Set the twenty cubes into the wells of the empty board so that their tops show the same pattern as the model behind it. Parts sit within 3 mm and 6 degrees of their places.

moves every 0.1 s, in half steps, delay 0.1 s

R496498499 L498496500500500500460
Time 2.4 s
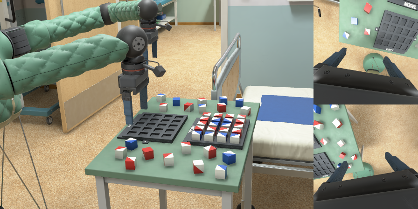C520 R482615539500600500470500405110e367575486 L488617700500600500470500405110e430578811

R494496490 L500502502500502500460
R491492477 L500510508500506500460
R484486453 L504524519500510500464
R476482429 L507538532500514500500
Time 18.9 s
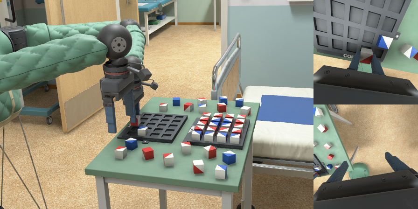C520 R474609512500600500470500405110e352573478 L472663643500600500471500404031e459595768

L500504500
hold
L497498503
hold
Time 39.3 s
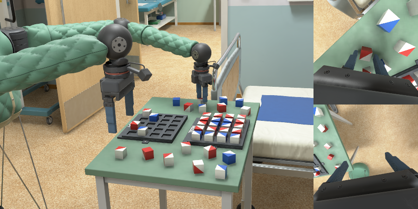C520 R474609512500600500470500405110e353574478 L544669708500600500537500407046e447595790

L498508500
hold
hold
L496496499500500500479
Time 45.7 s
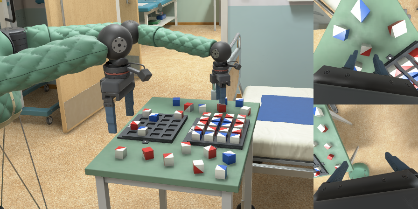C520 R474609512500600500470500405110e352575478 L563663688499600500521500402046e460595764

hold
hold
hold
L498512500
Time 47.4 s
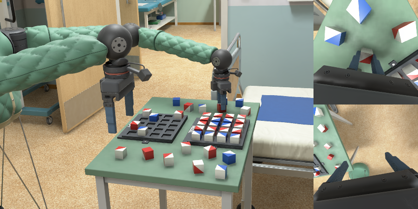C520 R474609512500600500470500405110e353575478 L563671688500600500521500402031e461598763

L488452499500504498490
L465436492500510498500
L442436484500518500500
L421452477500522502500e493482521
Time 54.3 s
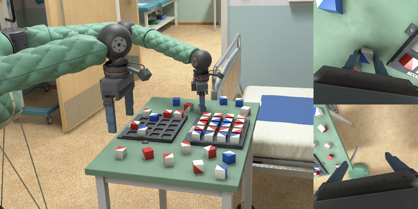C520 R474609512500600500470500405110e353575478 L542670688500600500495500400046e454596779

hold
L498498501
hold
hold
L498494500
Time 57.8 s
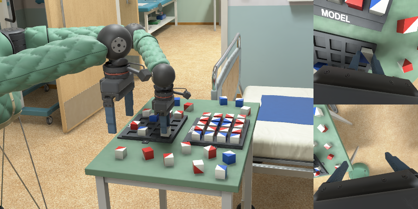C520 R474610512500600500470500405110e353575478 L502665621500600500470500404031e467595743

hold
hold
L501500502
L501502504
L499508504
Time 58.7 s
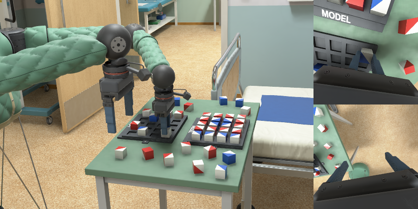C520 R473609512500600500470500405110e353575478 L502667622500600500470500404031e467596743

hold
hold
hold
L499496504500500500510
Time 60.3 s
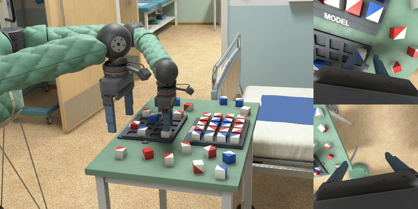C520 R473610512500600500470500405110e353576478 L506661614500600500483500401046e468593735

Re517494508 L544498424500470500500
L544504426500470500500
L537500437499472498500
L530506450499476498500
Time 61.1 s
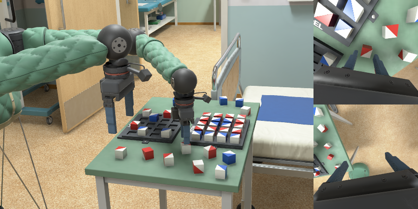C520 R474610512500600500470500405110e353575478 L519663594499600500512500401046e469595710

L498496501499500498500
hold
hold
L499512504
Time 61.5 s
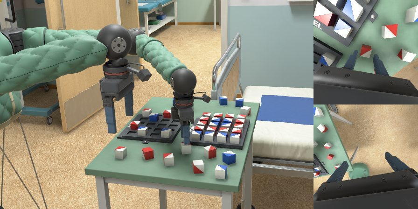C520 R473609512500600500470500405110e353575478 L519663593500600500512500401046e469595711

L499526504
L498532501
L498526501
L498516501
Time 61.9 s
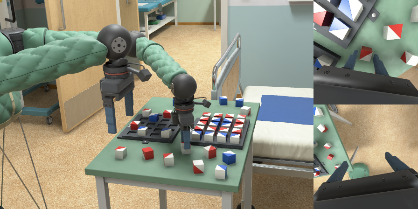C520 R474610512500600500470500405110e353575478 L519669593500600500512500401046e469598710

L500506502
L500500502
hold
L497498503500500500479
hold
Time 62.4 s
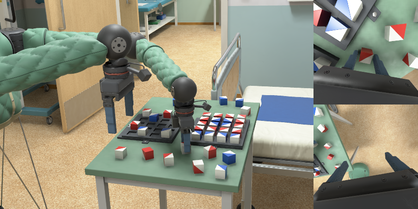C520 R474609512500600500470500405110e353575478 L519671594500600500512500401046e469599710

hold
L500496502
hold
hold
L498492501
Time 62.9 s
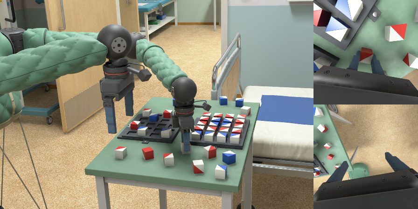C520 R474610512500600500470500405110e353575478 L519671594500600500512500401031e469599710

L495474505500502500490
L491452512500504500500e501484496
L476438531500510500500e500476525
Re515506506 L459438552500516500500e501476549
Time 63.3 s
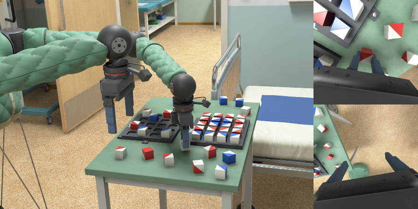C520 R474610512500600500470500405110e353574478 L518664595500600500510500400031e469595715

L446452572500520500500e500482572
L437476584500522502500e495498583
L432486589500522502500e491500590
L430496588501522502500
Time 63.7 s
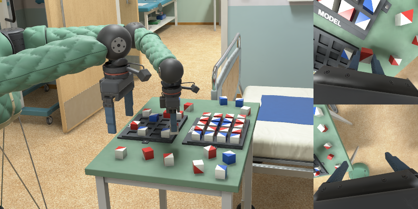C520 R474609512500600500470500405110e353575478 L506656610501600499494499400031e468590735

L430500588501522502500
L430500590501524502500
L432506587500522502500e481510580
L439518578500518500500e480510569
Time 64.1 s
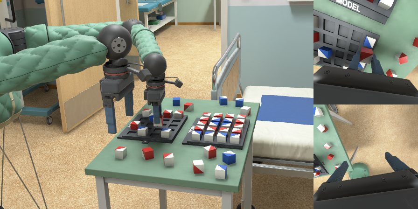C520 R474609512500600500470500405110e353575478 L491656629500600500478500402031e464591755

L455528559502512500500e485516548
L473532537501506502500e493520523
L486528517
L494522507
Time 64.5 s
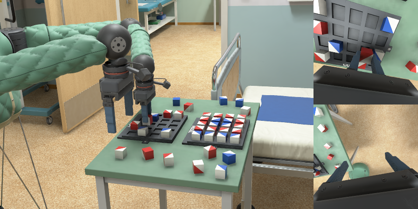C520 R473610512500600500470500405110e353576478 L483662640500600500471500404031e461593764

L500510502
L500506502
hold
hold
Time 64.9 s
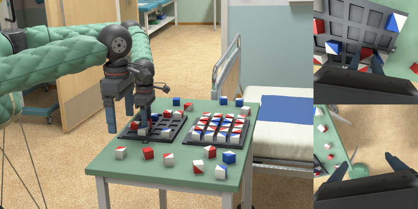C520 R474609512500600500470500405110e353575478 L483665640500600500471500404031e461594764

hold
L498500501
L498504501
L498510501
L498512501
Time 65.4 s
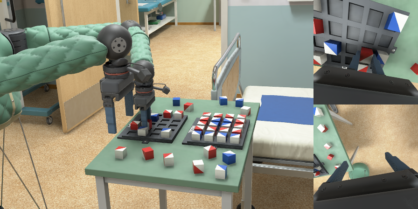C520 R474609512500600500470500405110e353575478 L483667640500600500471500404031e461595763

L497510503
L499506504
L500502502498500500500
hold
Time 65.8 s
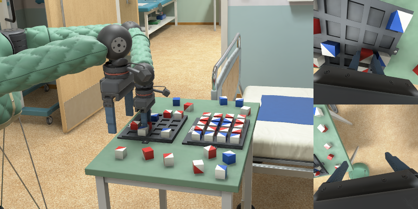C520 R474610512500600500470500405110e353575478 L483669640500600500471500404031e461596764

L498498501
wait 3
L500498502500500500510
L500498502500500500505
hold
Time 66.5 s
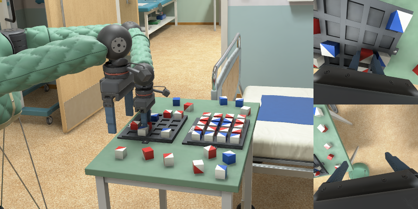C520 R474609512500600500470500405110e353575478 L483669640500600500471500404032e461596764

hold
L498490501
L498476501
L498466501
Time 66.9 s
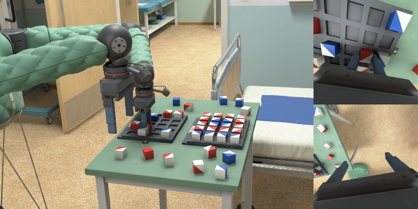C520 R474610512500600500470500405110e353575478 L483667640500600500471500404036e461596764

L498462501
L494466490500502500510
L486478472e514494464
L477490449500504500500e519498445
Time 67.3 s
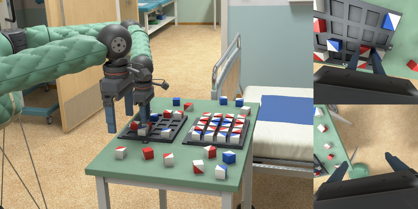C520 R473609512500600500470500405110e353575478 L481661637500600500470500405046e462593761

L469494431e523504427
L461496419500504500500e524506415
L458498414500504500500e523508409
L460498415500504500500e519508408
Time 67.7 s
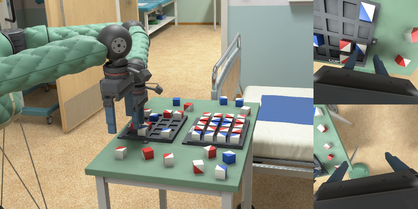C520 R474610512500600500470500405110e353575478 L474660620500600500467500406046e466592746

L460498415500504500500e517510408
L462498417498504500500e513510411
L460502417498506500500
L465506422
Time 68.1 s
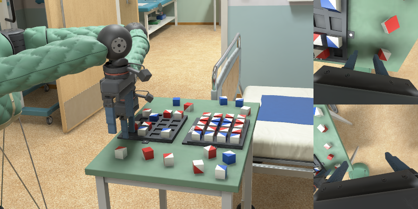C520 R474610512500600500470500405110e353576478 L466661601500600500464500407046e469593727

L468510433500504500500
L477508456
L489502479
L496498493
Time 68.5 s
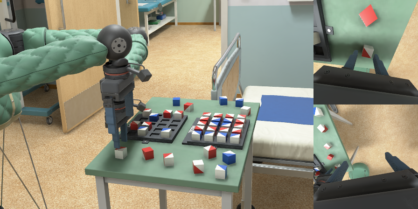C520 R474610512500600500470500405110e353575478 L461663590500600500462500407046e469595716

hold
hold
hold
Re515496506 L498510501
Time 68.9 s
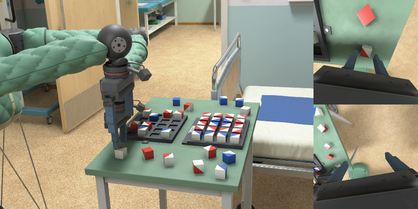C520 R474609512500600500470500405110e353575478 L461663590500600500462500407046e469595716

L498524501498502500500
L498530501
L498530501
L500518502
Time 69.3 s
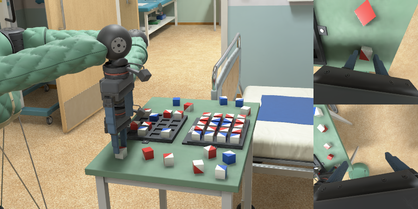C520 R474610512500600500470500405110e353574478 L461669590500600499461499408046e469598716

L500506502
L500500502
L498498501500500498479
hold
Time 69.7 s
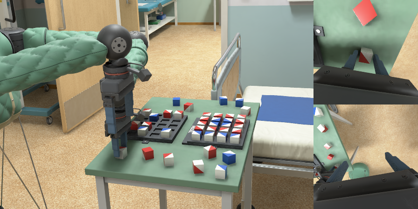C520 R474609512500600500470500405110e353574478 L461671590500600500461500408046e469599715

L500496502500500500500
hold
L500492502
L499474504
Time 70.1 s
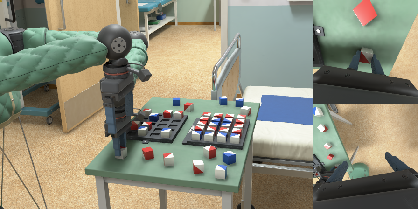C520 R474610512500600500470500405110e353574478 L461670590500600500461500408031e469599715

L504454511500500500490e501478504
L518440529500498500500
L532438548500496500500
L546452568500496500500
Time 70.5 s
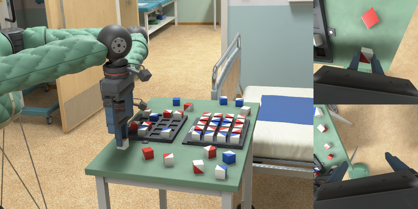C520 R474610512500600500470500405110e353574478 L465659595500600500463500407031e469592722

L553474580500494500500
L556490585500494500500e494502570
L558494585500496500500e490500568
L559496583500496500500e491504566
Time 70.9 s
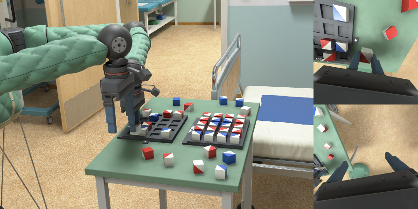C520 R474609512500600500470500405110e353574478 L477656612500600499466500406031e467590739

L557500583500494500500e489510563
L555506583500494500500e488510559
L555516581502496500500e488510553
L546524566
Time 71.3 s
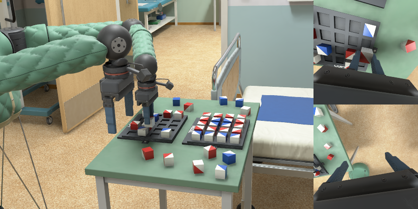C520 R473610512500600500470500405110e353574478 L489658630500600500469500405031e464591754

L532528548500498498500
L514526526
L504522511
L500512502500500500500
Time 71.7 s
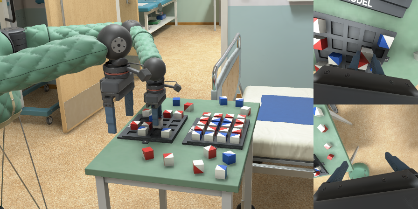C520 R474609512500600500470500405110e352574478 L494664636500600500470500405031e463594759

L500504502
hold
hold
L497500503
L497504503
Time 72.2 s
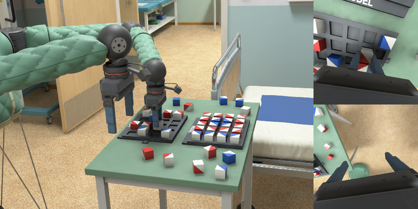C520 R474609512500600500470500405110e353574478 L494665636500600500470500404031e462595759

L500510502
L500514502
L498514501
L498510501
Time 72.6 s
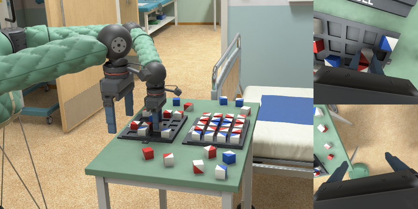C520 R474610512500600500470500405110e353574478 L494668636500600500470500404031e462596758

hold
hold
L500498502498500500510
L500498502500500500505
hold
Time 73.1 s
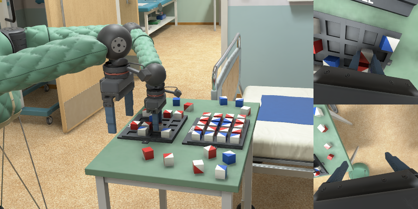C520 R474610512500600500470500405110e353574478 L494669636500600499470500404041e462597759

hold
hold
hold
L498490501
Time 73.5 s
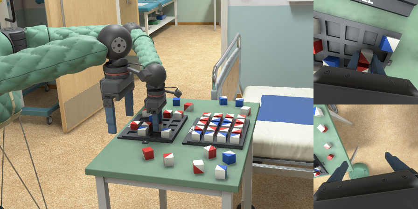C520 R474610512500600500470500405110e353574478 L494669636500600500470500404036e463597758

L498478501
L500466502
L500460502e504484493
L500464490498496500510
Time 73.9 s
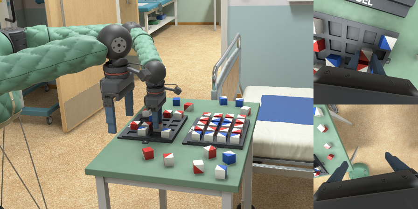C520 R474609512500600500470500405110e353575478 L494664636500600500470500404036e462594759

L503476470500492500500
L507486444500488500500
L509494424500486500500
L510498414500484500500e520508404
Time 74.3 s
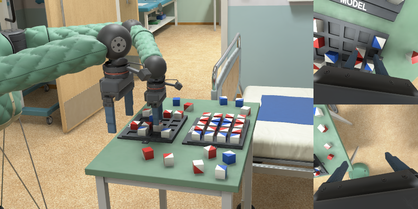C520 R473609512500600500470500405110e353575478 L495660627500600500477500403046e466593748

L511498410500484500500e519504400
L511496408498484500500
L511500410498484500500
L513494409498484500500
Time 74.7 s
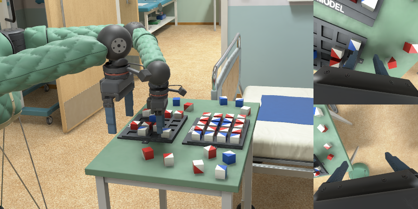C520 R474610512500600500470500405110e353575478 L498660608500600500489500401046e469593729

L511496408500484500500e503508390
Re515502506 L511498410500484498500e497508390
L510502412499484498500e496512394
L511512418498484500500e491522397
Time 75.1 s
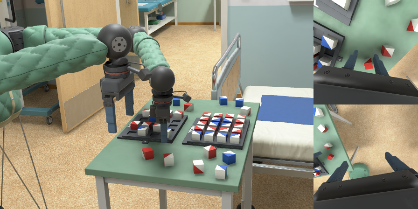C520 R473609512500600500470500405110e353575478 L501660587500600500501500400046e469594708

L511506429500486500500
L506506450500490498500
L502508476
L501500494498498500500
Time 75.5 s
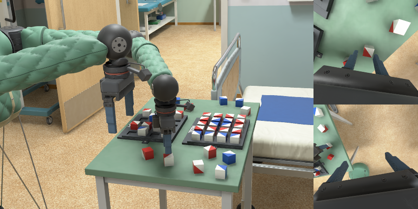C520 R474610512500600500470500405110e353574478 L503663573500600501510501401046e467595695

hold
hold
hold
L498510501
